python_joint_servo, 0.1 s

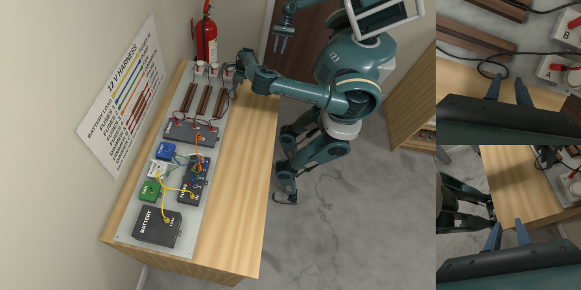R joints 64 97 -76 127 121 -60 114, 305 -276 146, 4 62 -79, 100 -9 -2, 29. L joints 91 -2 -112 73 85 -67 85, 499 -68 48, 21 0 -98, 10 -99 2, 28. Torso joints 441. Base. Camera 382 908 1019, 11 -52 -85, -98 -22 1
right.servo_j([1.113, 1.694, -1.320, 2.222, 2.117, -1.049, 1.983])
right.gripper.move(0.029)
left.servo_j([1.586, -0.040, -1.949, 1.278, 1.482, -1.163, 1.478])
left.gripper.move(0.028)
torso.move(0.441)
base.move(0.000, 0.000, 0.000)

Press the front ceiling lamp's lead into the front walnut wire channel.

right.servo_j([1.102, 1.689, -1.333, 2.218, 2.109, -1.032, 1.973])
left.servo_j([1.536, -0.055, -1.967, 1.231, 1.453, -1.133, 1.467])
torso.move(0.448)
